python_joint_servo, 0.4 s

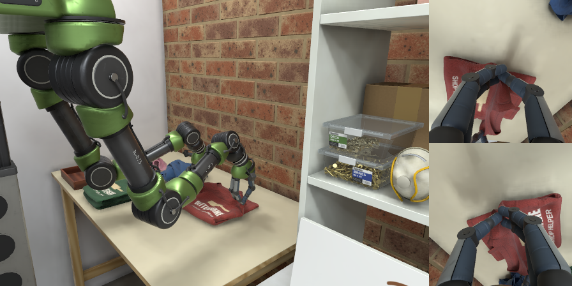R joints -16 19 94 -19 -77 -152, 618 -103 75, 0 0 -100, -97 24 0, 0, tips 0 -6 145, 12 5 147, -12 7 146. L joints -14 15 99 -18 -78 -154, 601 127 72, 1 0 -100, 97 24 1, 0, tips 0 4 144, 12 2 144, -12 -7 146. Torso joints 603. Base. Camera -131 -867 587, 61 75 -27, 78 -63 0
right.servo_j([-0.282, 0.325, 1.645, -0.335, -1.349, -2.652])
right.gripper.move(0.000)
right.move_thumb(0.000, -0.006, 0.145)
right.move_index(0.012, 0.005, 0.147)
right.move_middle(-0.012, 0.007, 0.146)
left.servo_j([-0.244, 0.262, 1.726, -0.319, -1.353, -2.687])
left.gripper.move(0.000)
left.move_thumb(0.000, 0.004, 0.144)
left.move_index(0.012, 0.002, 0.144)
left.move_middle(-0.012, -0.007, 0.146)
torso.move(0.603)
base.move(0.000, 0.000, 0.000)

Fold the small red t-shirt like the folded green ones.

right.servo_j([-0.304, 0.259, 1.862, -0.336, -1.496, -2.690])
right.move_thumb(0.000, 0.026, 0.123)
right.move_index(0.012, -0.022, 0.131)
right.move_middle(-0.012, -0.017, 0.133)
left.servo_j([-0.260, 0.204, 1.913, -0.315, -1.477, -2.725])
left.move_thumb(0.000, -0.023, 0.126)
left.move_index(0.012, 0.020, 0.133)
left.move_middle(-0.012, 0.015, 0.134)
